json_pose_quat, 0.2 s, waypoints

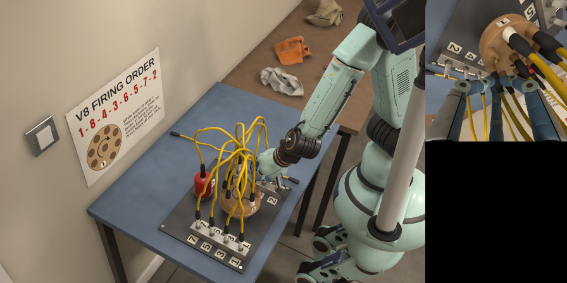R 303 223 973, 49 -6 -87, 85 25 47, 9, tips 0 -11 144, 12 9 145, -10 7 146. Base. Camera 1 1007 1904, 37 -63 -69, -86 -52 1
{"arm": {"position": [0.303, 0.223, 0.973], "rotation": [0.221, 0.598, 0.759, 0.132], "gripper": 0.009, "thumb": [0.000, -0.011, 0.144], "index": [0.012, 0.009, 0.145], "middle": [-0.010, 0.007, 0.146]}, "base": [0.000, 0.000, 0.000]}

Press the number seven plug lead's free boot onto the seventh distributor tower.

{"arm": {"position": [0.304, 0.223, 0.964], "rotation": [0.221, 0.597, 0.760, 0.131], "gripper": 0.015, "thumb": [0.001, 0.008, 0.133], "index": [-0.017, -0.009, 0.121], "middle": [0.018, -0.007, 0.125]}}
